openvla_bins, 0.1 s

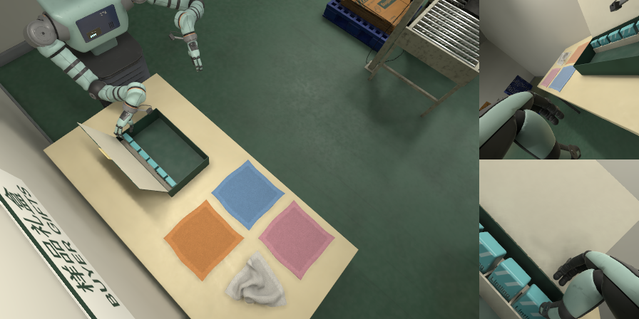R -524 -121 1264, -17 60 79, -60 57 -56, 37, tips 13 15 104, 18 64 105, 4 64 105. L -214 -460 1346, 1 54 84, -48 -74 48, 43, tips 13 -11 104, 18 -67 105, 3 -67 105. Base. Camera 1257, 7 -41 -91

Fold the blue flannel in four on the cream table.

130 124 124 131 125 118 126 128 128 128 128 129 128 128 129 128 128 128 128 128 128 128 137 128 128 128 128 128 128 128 128 128 128 128 128
